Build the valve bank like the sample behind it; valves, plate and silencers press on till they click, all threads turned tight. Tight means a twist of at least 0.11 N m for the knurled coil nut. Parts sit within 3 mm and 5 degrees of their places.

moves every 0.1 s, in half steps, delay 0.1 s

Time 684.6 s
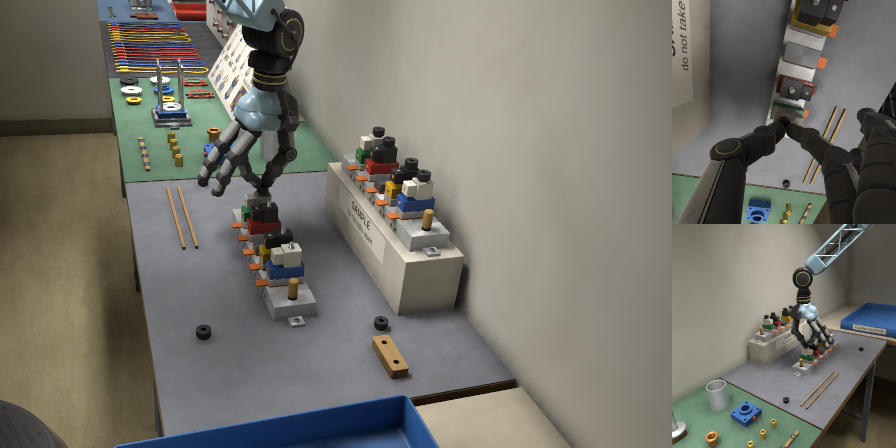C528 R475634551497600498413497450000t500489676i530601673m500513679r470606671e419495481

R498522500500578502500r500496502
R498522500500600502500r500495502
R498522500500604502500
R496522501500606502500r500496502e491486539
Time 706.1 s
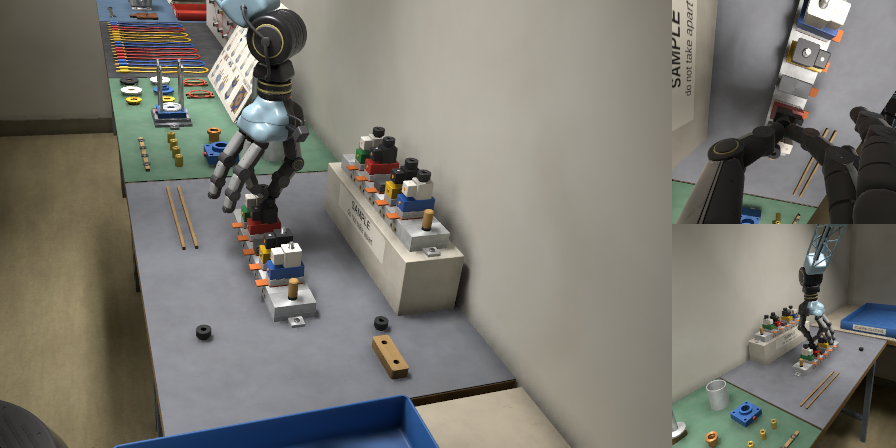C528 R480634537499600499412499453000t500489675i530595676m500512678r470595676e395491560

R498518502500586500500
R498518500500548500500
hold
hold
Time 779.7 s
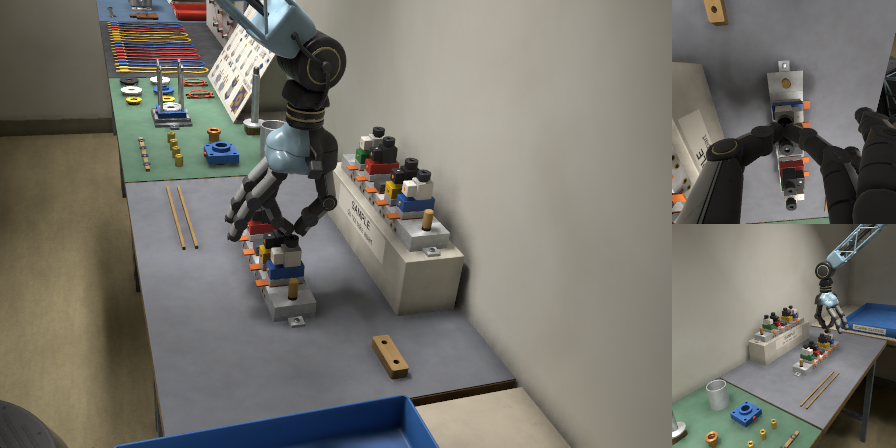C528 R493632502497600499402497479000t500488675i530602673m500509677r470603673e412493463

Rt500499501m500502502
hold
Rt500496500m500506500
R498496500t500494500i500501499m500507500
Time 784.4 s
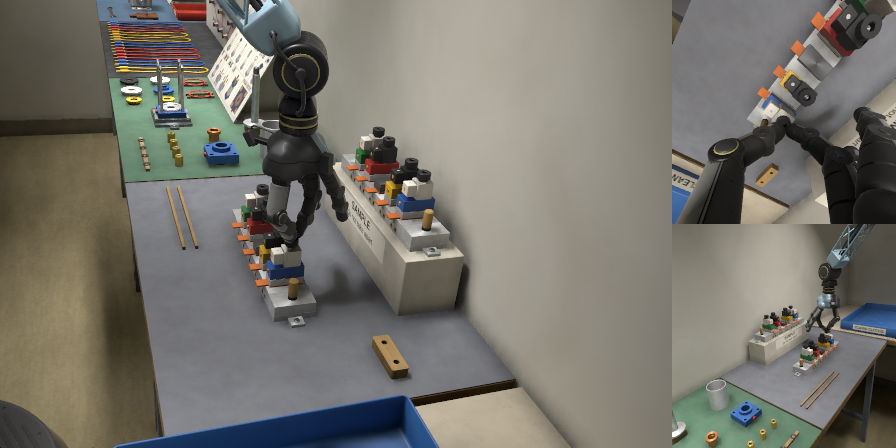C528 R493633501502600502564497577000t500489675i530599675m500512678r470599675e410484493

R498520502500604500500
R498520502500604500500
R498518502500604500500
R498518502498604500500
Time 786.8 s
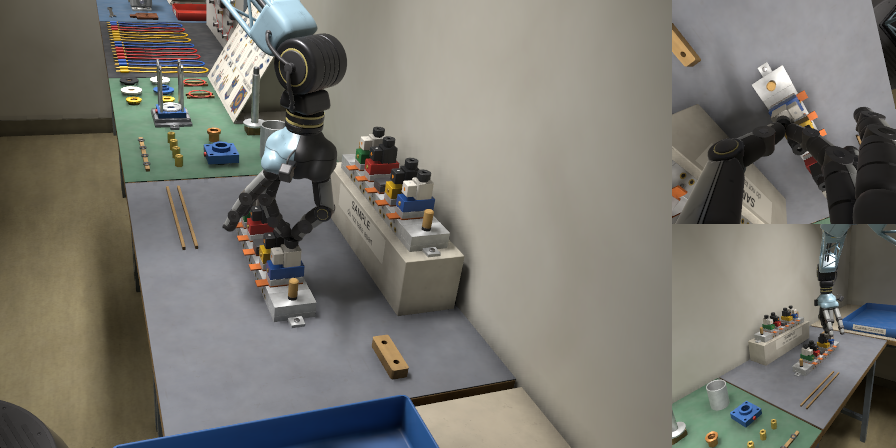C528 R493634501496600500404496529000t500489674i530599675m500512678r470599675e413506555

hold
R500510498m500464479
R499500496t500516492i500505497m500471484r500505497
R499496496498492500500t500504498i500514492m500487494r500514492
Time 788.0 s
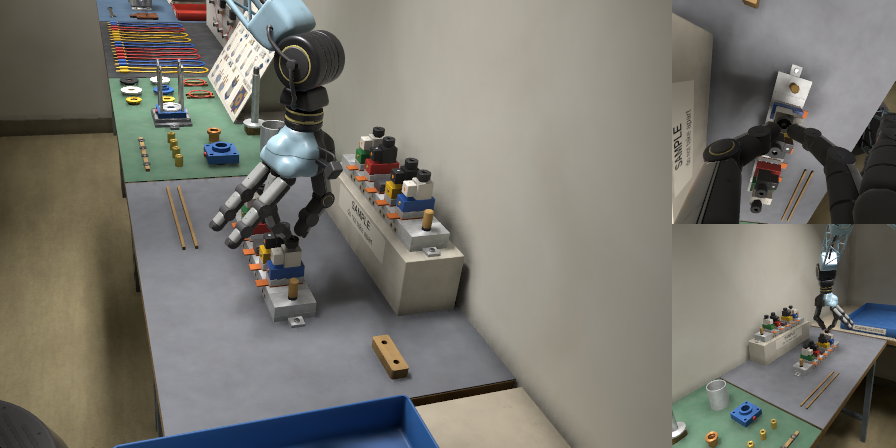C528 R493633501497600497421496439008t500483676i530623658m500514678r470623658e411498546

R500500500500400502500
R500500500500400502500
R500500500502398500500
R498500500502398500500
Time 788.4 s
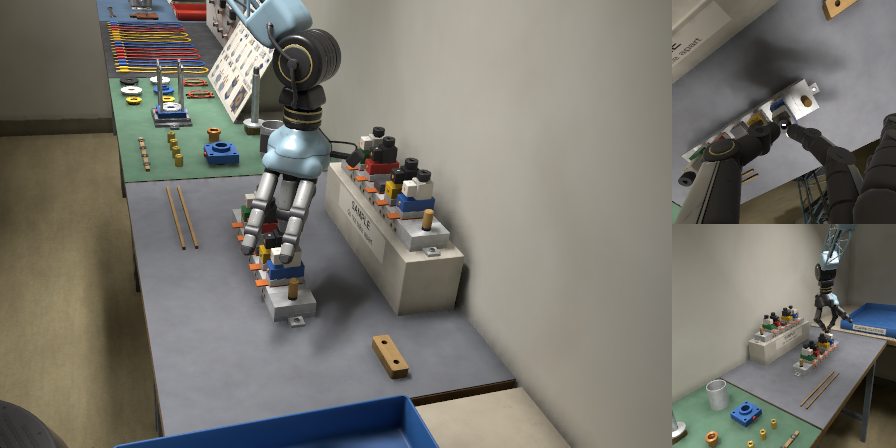C528 R493633501499600495482495402008t500483676i530625657m500514678r470625657e410492537

R498500498500400500500
R500500502500400500500
R500500502500400500500
R500500498500400500500
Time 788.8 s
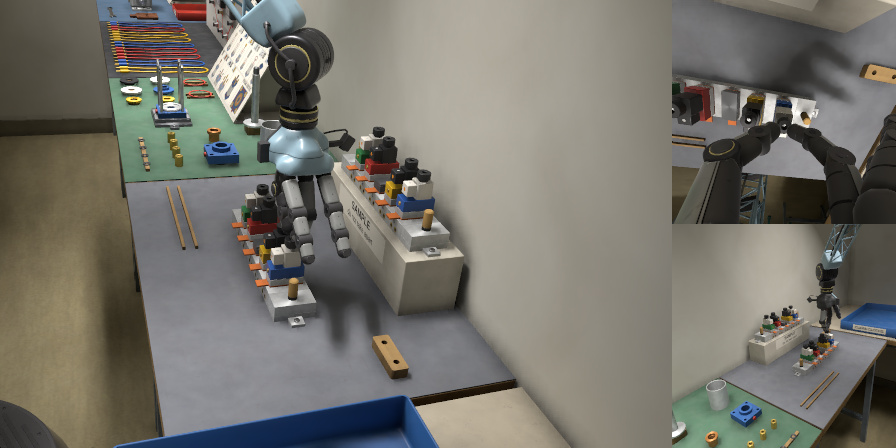C528 R493633501502600496552496415008t500483676i530625657m500514678r470625657e409487526

R500500500502398502500
R500498500502398502500
R500500500502400500500
R500502500500400500500
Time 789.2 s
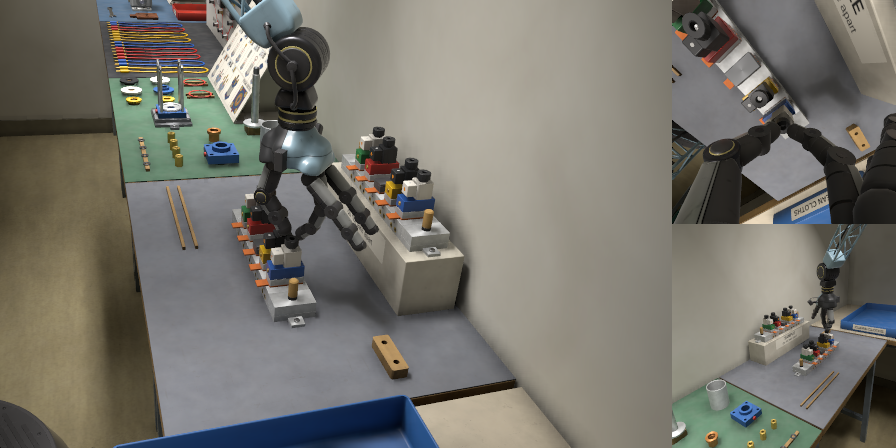C528 R493633501503600498596497472008t500483676i530625657m500514678r470625657e409484515

R498500500500400500500
R498500500500400500500
R500500498502400502500
R500500500502398502500
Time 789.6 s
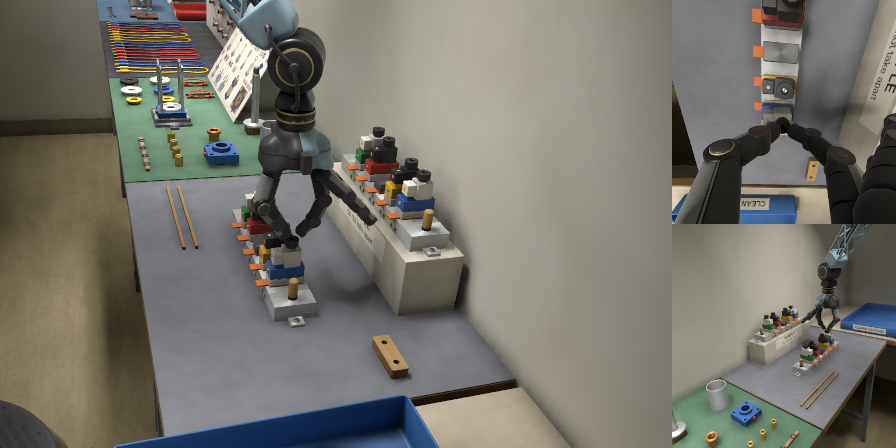C528 R493633501503600500590497543008t500483676i530625657m500514678r470625657e409482504

R500500500502398502500
R500500500500400500500
R500500500500398500500
R500500500502396500500
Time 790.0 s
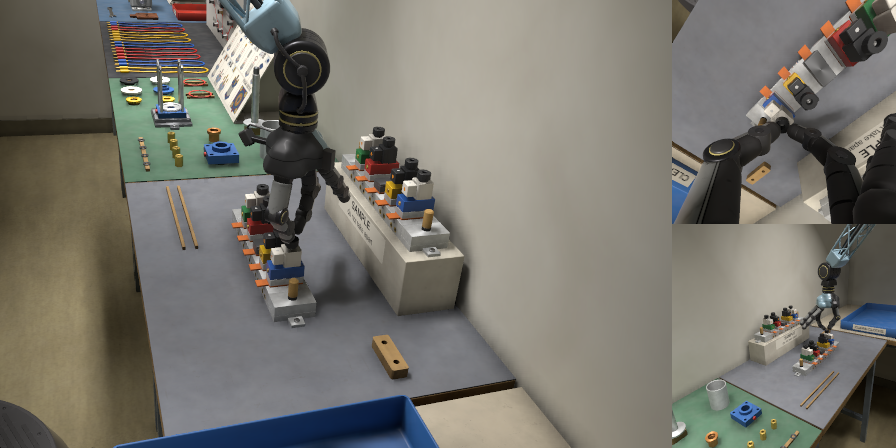C528 R493633501501600502539498592008t500483676i530625657m500514678r470625657e409483492

R500500498502396500500
R498502498500396500500
R500502502500394502500
R500500502500394502500
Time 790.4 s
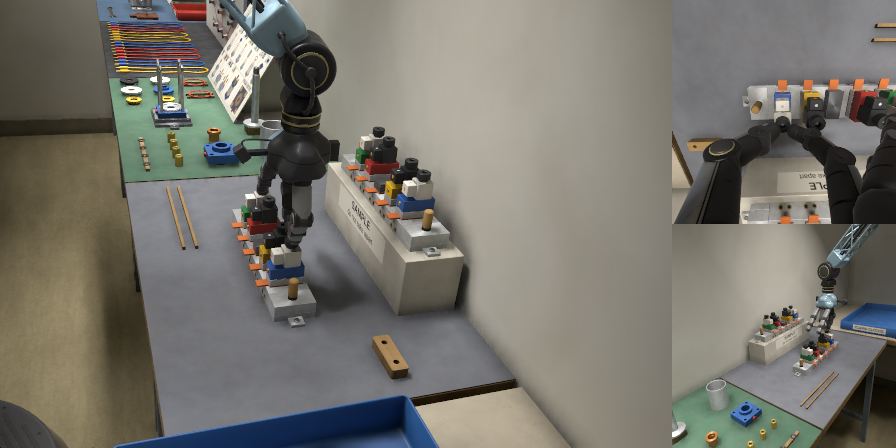C528 R493633501499600502464498593008t500483676i530625657m500514678r470625657e410485482

R500500500502394500500
R500500500502394500500
R500500500500394500500
R500500500500396500500
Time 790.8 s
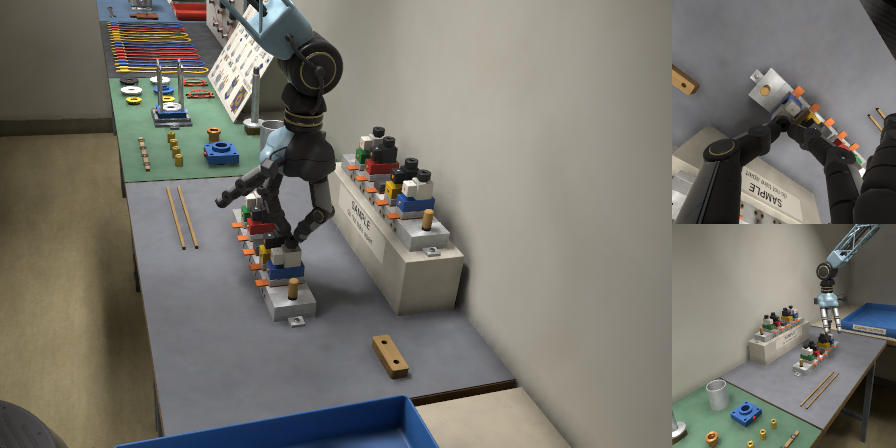C528 R493633501497600501409497542008t500483676i530625657m500514678r470625657e411489472

R500500500500396500500
R500502498500422500500
R498510500500462502500
hold
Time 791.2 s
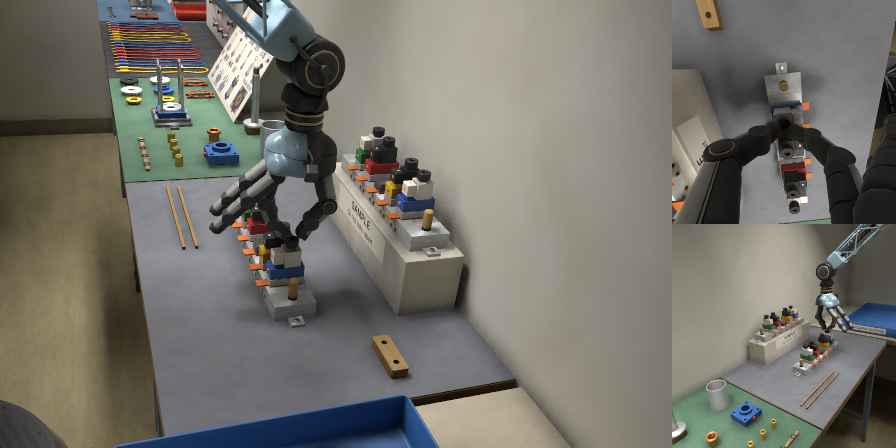C528 R493633501497600499402496480008t500483676i530625657m500514678r470625657e412493464

R500504502500500500500
hold
hold
Rt500501500m500501501
Rt500504500m500497501
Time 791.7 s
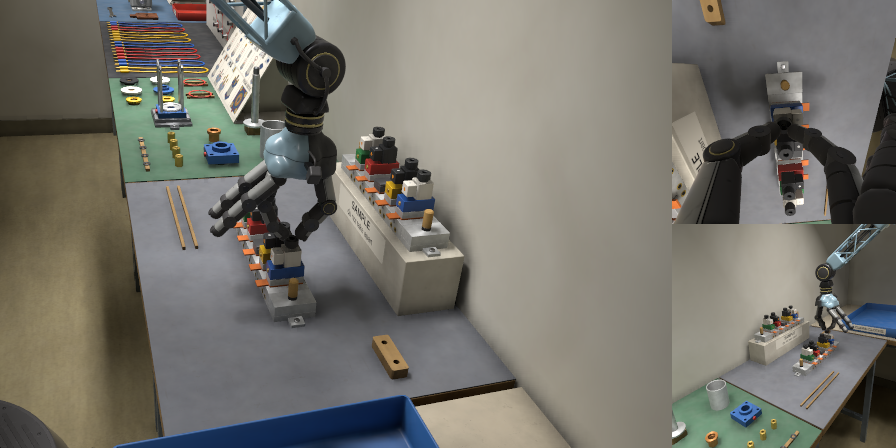C528 R493634501496600498402496479008t500483676i530625657m500515678r470625657e413493464

Rt500505500m500496500
Rt500505500m500495500
Rt500506500m500494500
hold
Rm500493499
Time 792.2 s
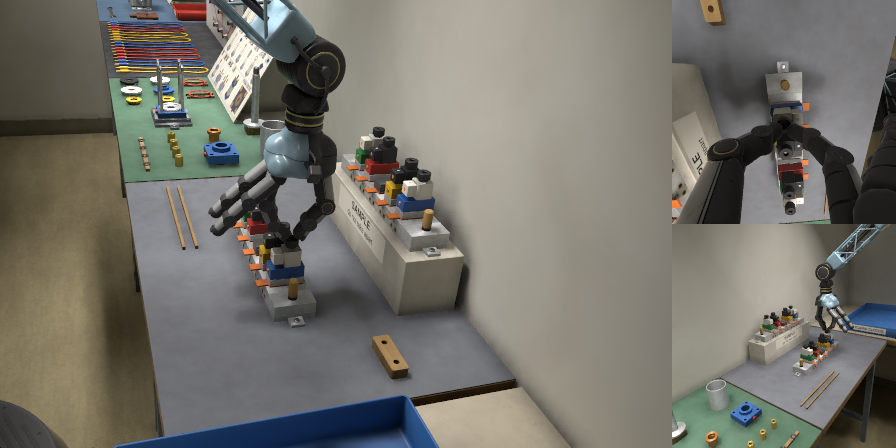C528 R493633501496600498402496479004t500487676i530625657m500514679r470625657e413493464

Rt500511495i500496503m500482492r500497503
Rt500519490i500493506m500469483r500493506
Rt500525486i500493506m500460476r500493506
Ri500492506r500492506
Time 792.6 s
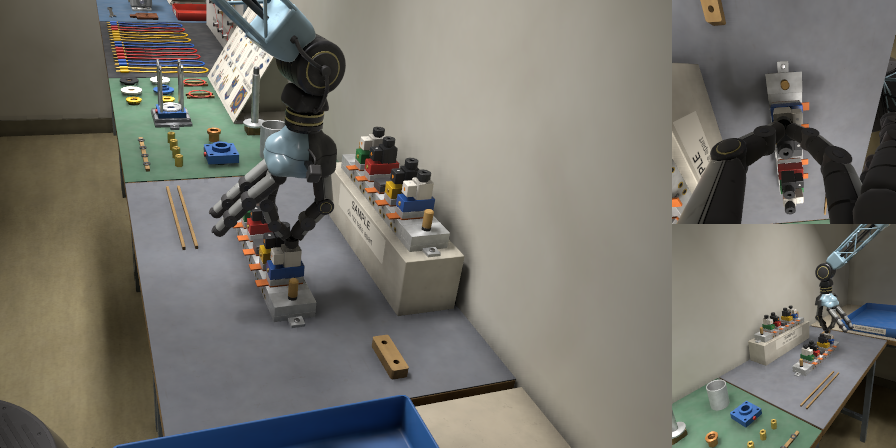C528 R493633501496600498402496479000t500489676i530621660m500513679r470622659e413493464

Ri500492506r500492506
Ri500492506r500492506
Ri500492505r500492505
Ri500492505r500492505
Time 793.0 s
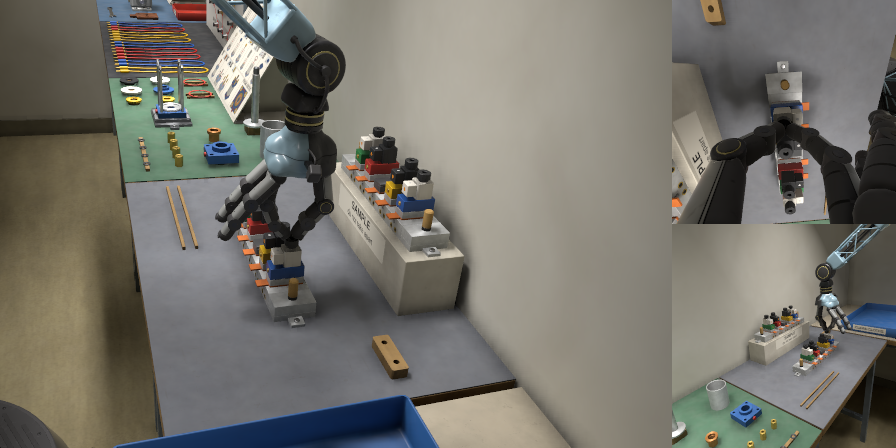C528 R493633501496600498402496479000t500489676i530612667m500513679r470612667e413493464

Ri500492505r500492505
R500512498i500492505r500492504
R500518498
R500522498500526500500
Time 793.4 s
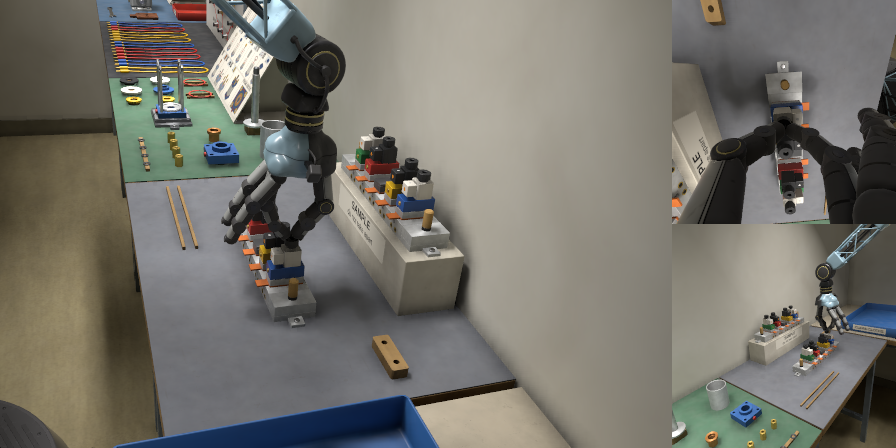C528 R493633501496600498402496479000t500489676i530602673m500513679r470602673e413493464

R500522498500566500500i500499500r500495502
R500522498500596500500
R500522498500608500500
R500522500500610500500i500498501
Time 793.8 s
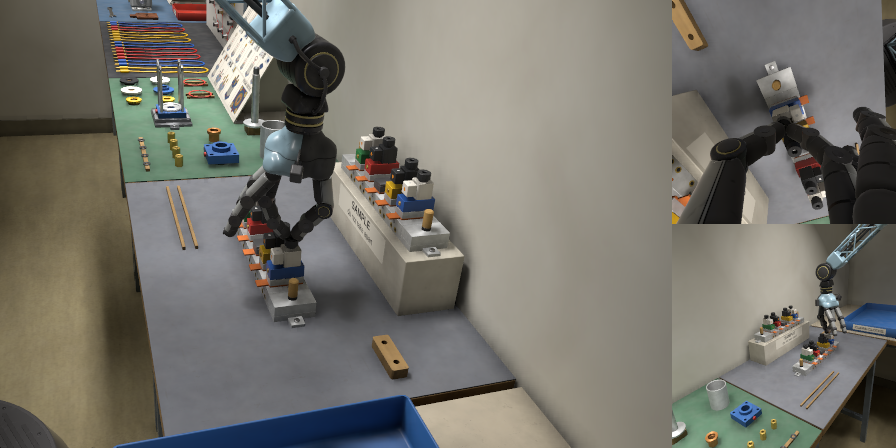C528 R493633501496600500402496517000t500489676i530598675m500513679r470596676e413491468

R500522500498610500500
R498522500498610500500
R500522500500610500500
R500522500500610500500
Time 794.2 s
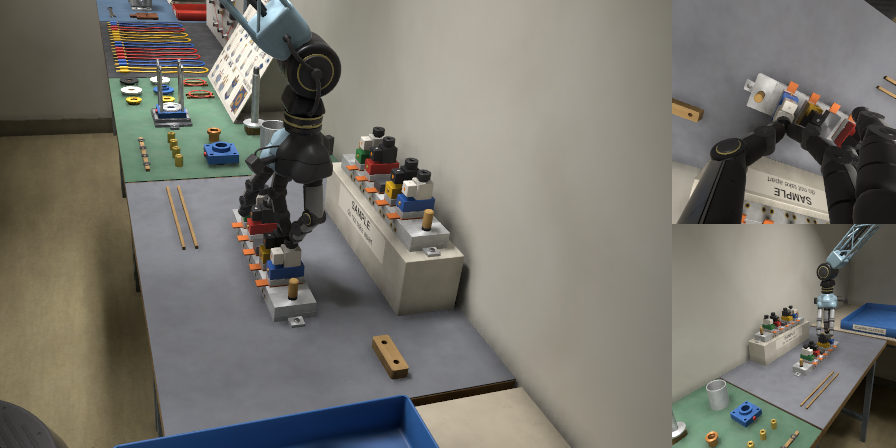C528 R493633501498600502441497581000t500489676i530597676m500513679r470595676e412487477

R500522500500610500500
R500522500498610500500
R500522500498608500500
R500522502500606500500
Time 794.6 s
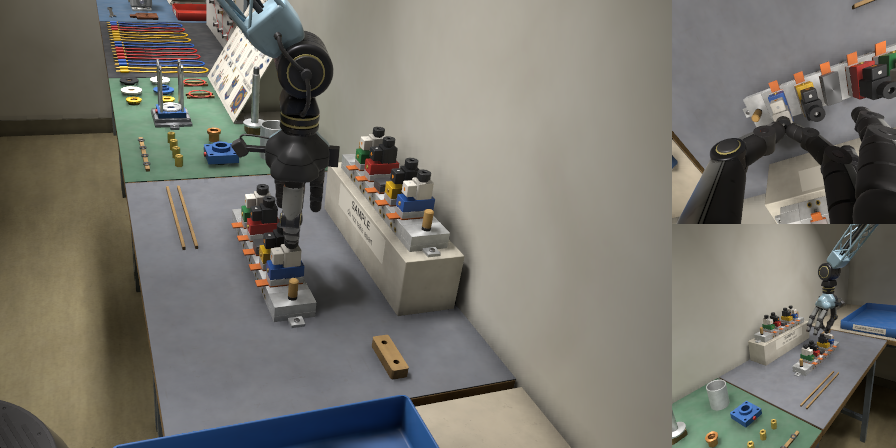C528 R493633501501600503515497599000t500489676i530597676m500513679r470595676e410484487

R500522502500606500500
R500522502500606500500
R500522502500604500500
R500522502500604500500
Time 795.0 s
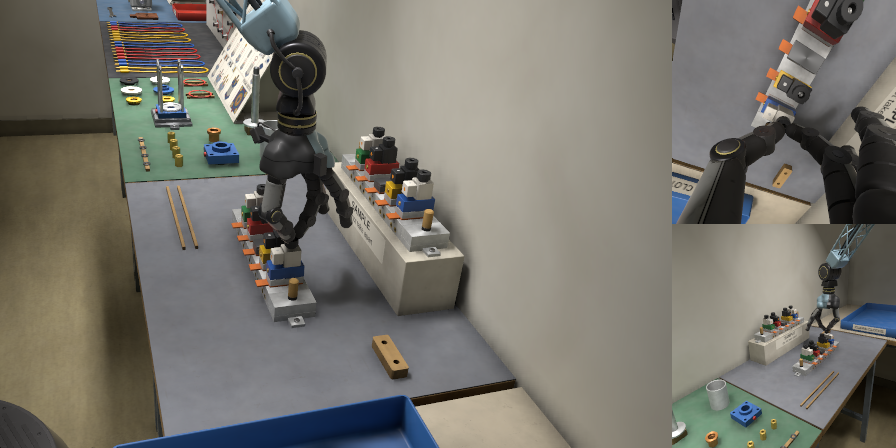C528 R493633501503600502578497562000t500489676i530597676m500512679r470595676e410483499

R502522502500604500500
R502522502498606500500
R502522502498606500500
R502522502498606500500
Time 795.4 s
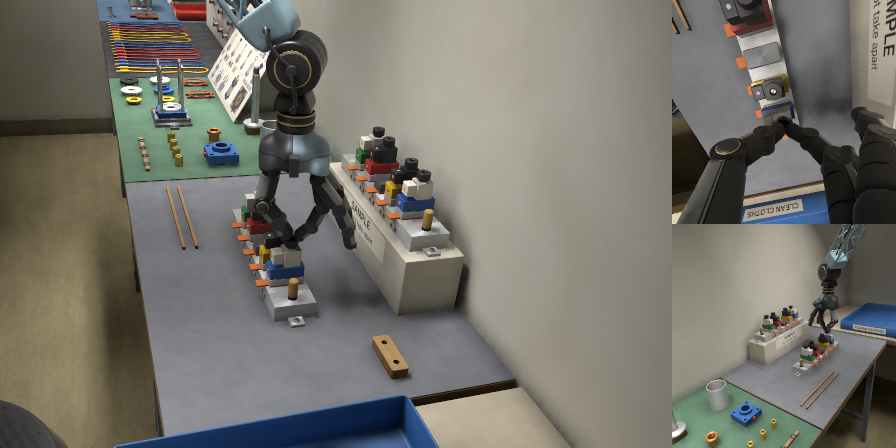C528 R493633501503600499600497494000t500489676i530597676m500512679r470595676e409484510

R502522502500604498500
R502522502500604498500
R502522502498604500500
R504522502498606500500
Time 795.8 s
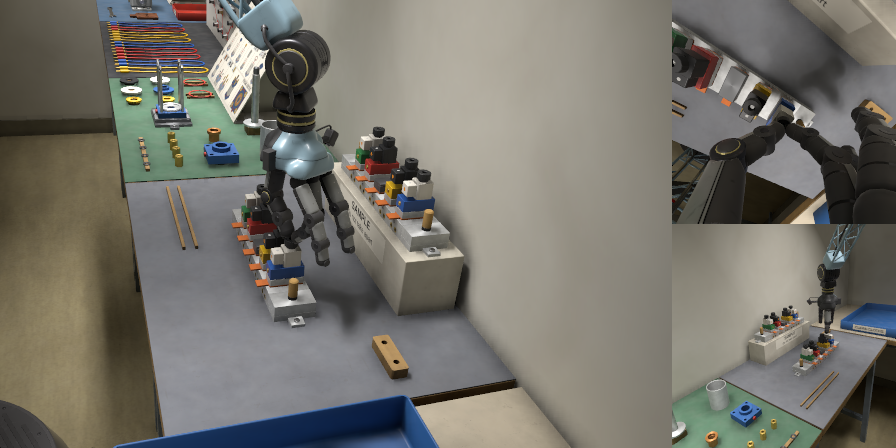C528 R492634501502600498569497428000t500489676i530597676m500513679r470595676e409486522

R502522502498606500500
R502522500498604500500
R504522500498604500500
R502522500498606500500
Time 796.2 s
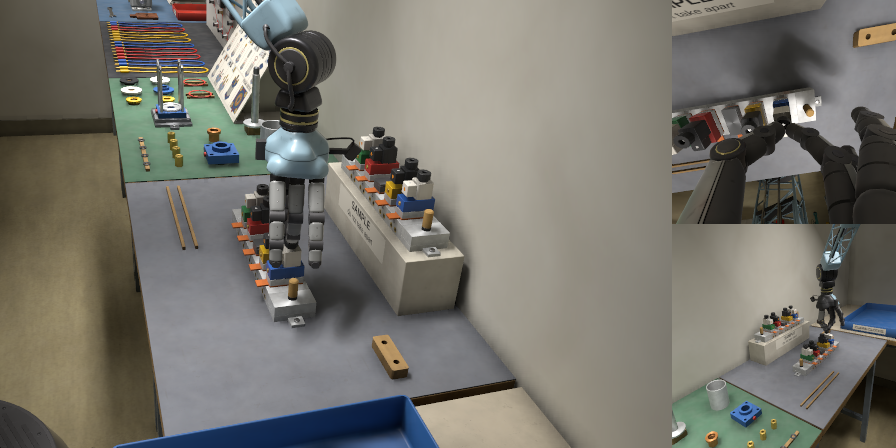C528 R492634501500600496503496400000t500489676i530597676m500513679r470595676e410490534

R502522500498606498500
R502522500498604500500
R502522500500604500500
R502524498500604500500e514548548
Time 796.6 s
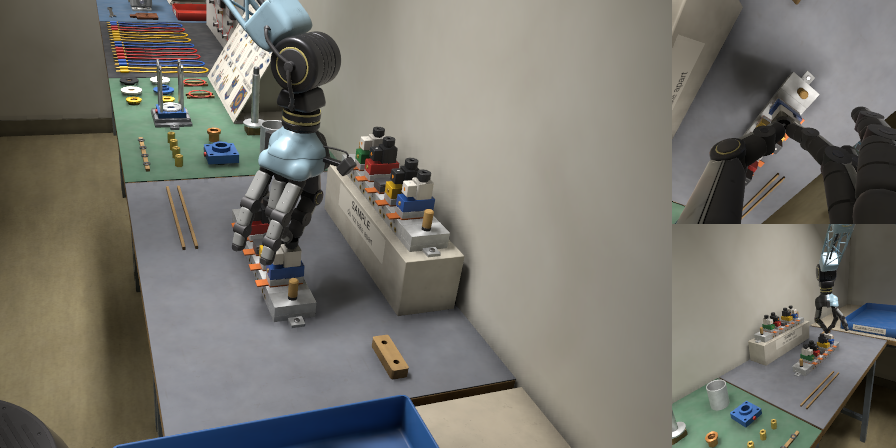C528 R492634501498600497435496424000t500489676i530597676m500513679r470595676e411496544

R502524498498602500500
R502524500498600500500
R500524498500600500500
R500524498500594500500
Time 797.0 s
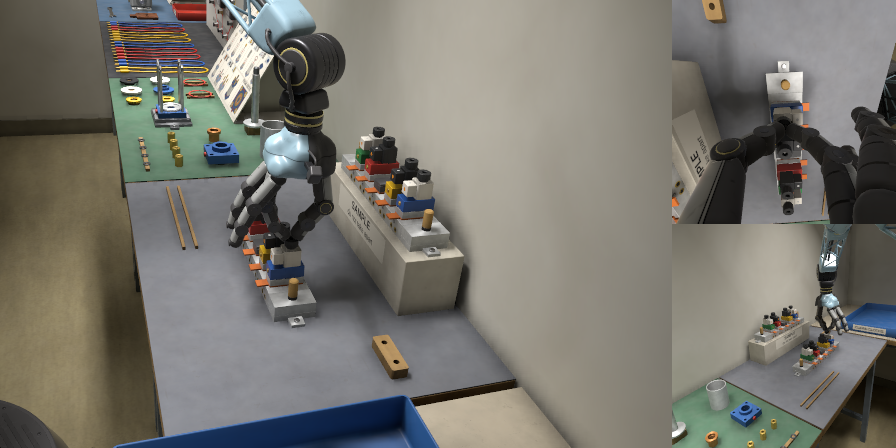C528 R492634501496600499401496486000t500489676i530597676m500513679r470595676e412503553

R500524500498562500500
R500522500498526500500
hold
hold
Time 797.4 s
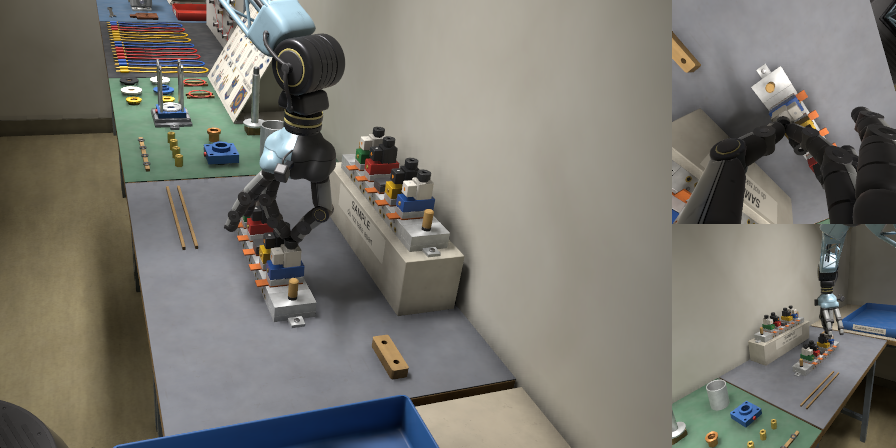C528 R492634501497600500405497531000t500489676i530597676m500513679r470595676e413507557

R500512498i500499500m500461477
R500502498500500502500t500518491i500507496m500470484r500507496
R500498498500494500500t500505497i500517490m500487494r500520489
R500494498500480500500t500495499i500517490m500500498r500521487
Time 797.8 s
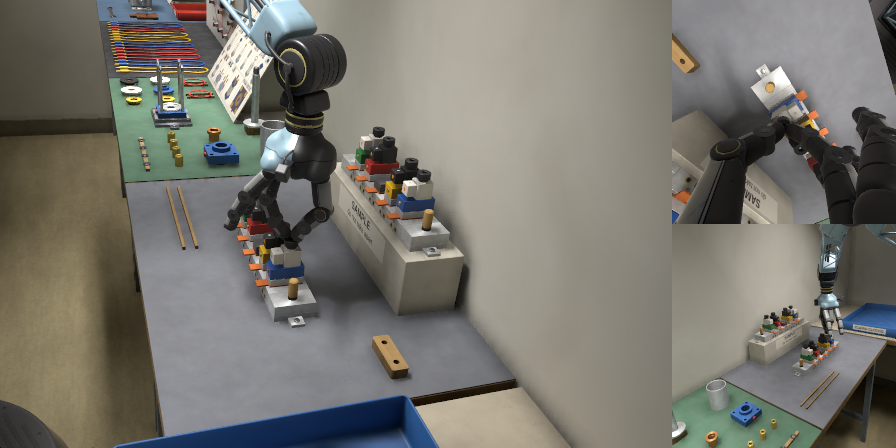C528 R493634501496600501405496530000t500489676i530600674m500513679r470599674e413507557

R500494498500450500500t500494500i500516489m500502499r500520486
R502496498500422500500t500494500i500514489m500503499r500513490
R500500500500406500500t500497500
R498500500500402500500t500499500i500506495m500501500e494470471
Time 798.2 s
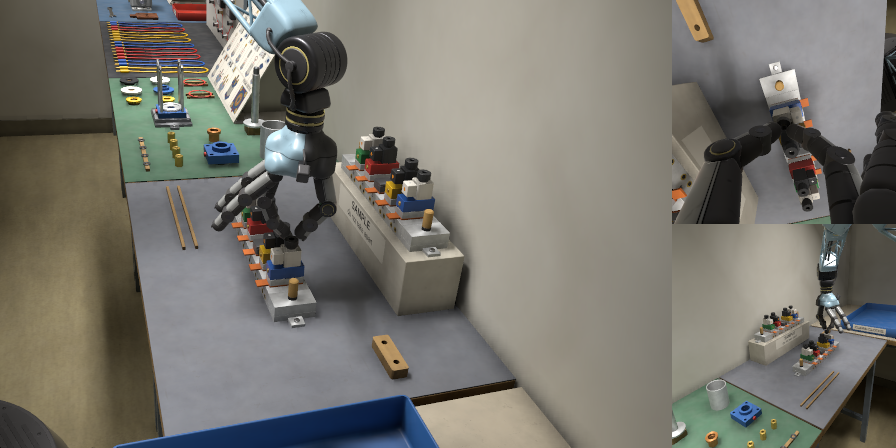C528 R493633501496600499401496490007t500483676i530621660m500514678r470623658e412504553

R500500502500402500500
R500500502500402500500
R500500500500400500500
R500500498500400500500
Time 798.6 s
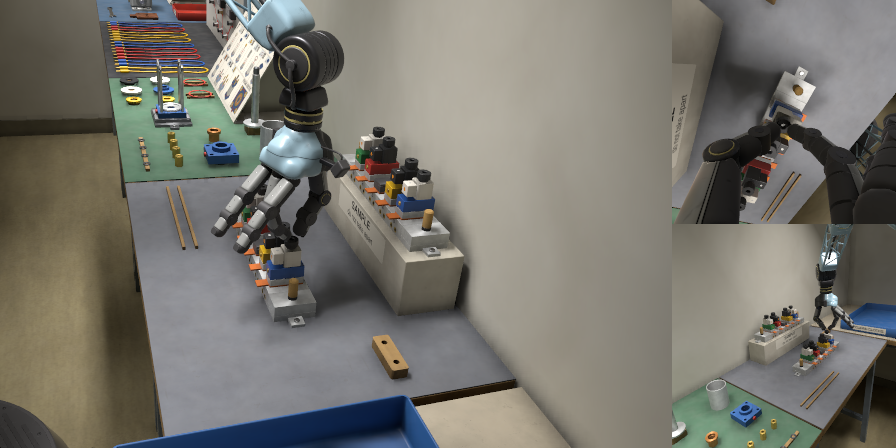C528 R492633501497600496432496427008t500483676i530624657m500515678r470625657e411498547

R500500500500400500500
R500500500502398500500
R500500500502398502500
R500500498500400502500
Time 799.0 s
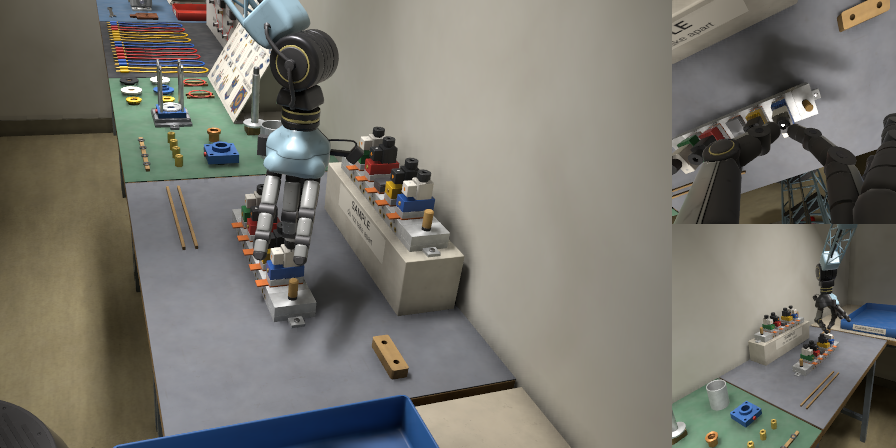C528 R493633501500600496499496400008t500483676i530625657m500515678r470625657e410491537

R502500500500400500500
R500500502500400500500
R500500500502400500500
R500500500502398500500
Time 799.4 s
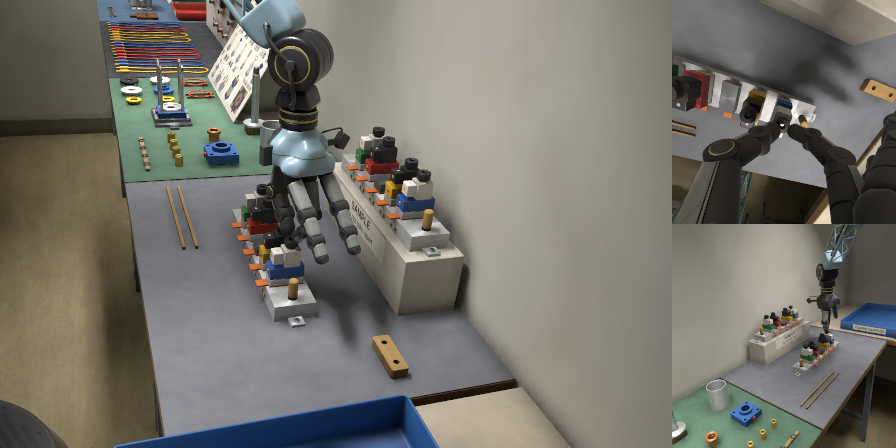C528 R493633501502600496565496424008t500483676i530625657m500515678r470625657e409487526

R500500500502398500500
R500498500500400500500
R498500500500400502500
R498500500500400502500
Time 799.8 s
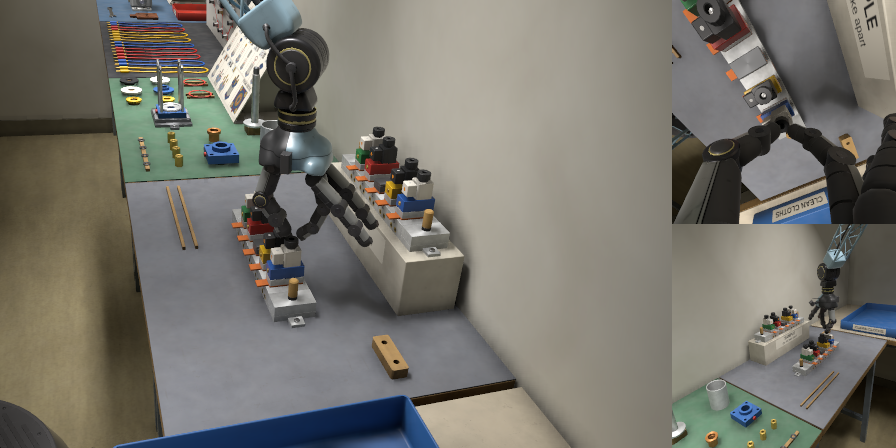C528 R493633501503600498599496488008t500483676i530625657m500515678r470625657e409483514

R500500500502400500500
R500500500502398500500
R500500500502398500500
R500500500500400500500
